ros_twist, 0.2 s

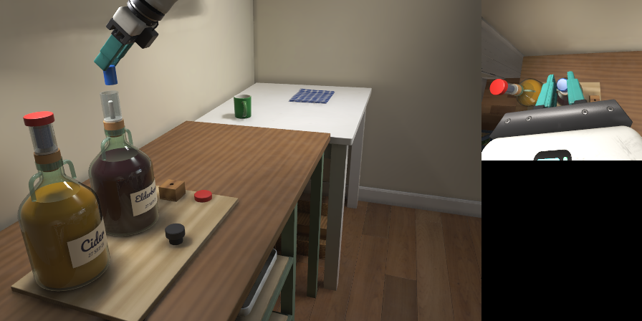R 937 -79 388, 70 -2 -71, -4 -100 0, 24. Base. Camera 522 696 506, 17 -91 -38, -98 -17 -3

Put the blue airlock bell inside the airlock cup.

twist: {linear: {x: 0.022, y: 0.011, z: -0.046}, angular: {x: 0.00, y: 0.00, z: 0.00}}
gripper: {position: 0.010}
cmd_vel: {linear: {x: 0.000, y: 0.000}, angular: {z: 0.00}}
